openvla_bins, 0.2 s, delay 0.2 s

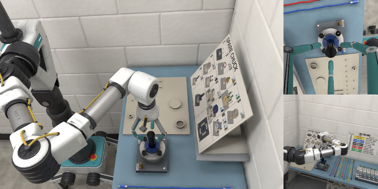R 36 160 1050, 9 64 77, -75 -46 47, 59, tips 0 -36 200, 31 18 199, -31 18 200. Base. Camera 1073, -9 -64 -76

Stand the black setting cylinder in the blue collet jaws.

117 101 138 128 128 128 86 128 128 128 128 128 128 128 128 128 128 128 128
